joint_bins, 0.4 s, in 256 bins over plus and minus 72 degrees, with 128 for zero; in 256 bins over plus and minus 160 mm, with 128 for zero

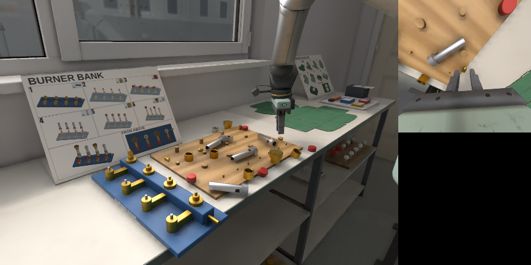R joints 55 56 -41 103 44 42 91, 61 -503 52, -9 5 -99, -49 -87 0, 24. Torso joints 543. Base. Camera 655 156 358, -35 -86 -36, -93 37 1

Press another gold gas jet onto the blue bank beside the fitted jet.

128 129 127 127 129 129 133 56 128 128 128 128
